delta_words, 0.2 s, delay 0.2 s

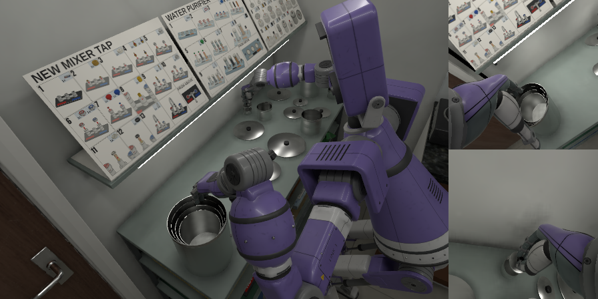R 37 779 1267, -3 100 7, -46 -8 89, 6, tips 16 36 124, 24 57 126, 6 57 125, -10 43 56. L -71 545 420, 0 100 0, 80 0 -60, 96, tips 15 12 123, 21 -106 124, 4 -106 125, -13 -107 122. Base. Camera 847, -8 65 75, 99 11 0

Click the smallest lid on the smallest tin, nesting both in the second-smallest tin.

R left 2 down 24 near 3 close 6t500511496i499495499m500494497r500499501 L right 0 B500500500
